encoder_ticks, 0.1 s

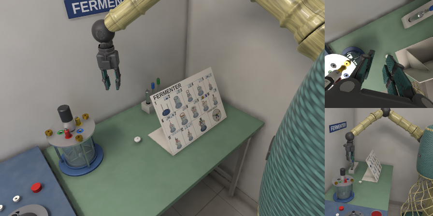R joints 123 18 31 83 -44 -56 89, 868 -161 303, 0 0 -100, -83 -56 0, 33. Torso joints 749. Base. Camera 208 408 784, 46 -66 -59, -83 -56 -2
3445,2253,2405,2988,1543,1411,3058,33,749,0,0,2048

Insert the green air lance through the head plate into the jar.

3444,2299,2379,2994,1529,1422,3028,33,750,0,0,2048
